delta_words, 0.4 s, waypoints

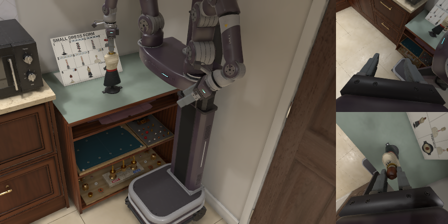R -273 792 1731, 1 100 0, -25 1 97, 29. L 111 650 1015, -68 70 22, 32 1 95, 69. Base. Camera 1884, 4 58 81, 100 -7 0

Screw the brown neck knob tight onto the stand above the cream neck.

R left 1 away 1 tipaway 0 open 21 L away 1 tipaway 0 B500500500
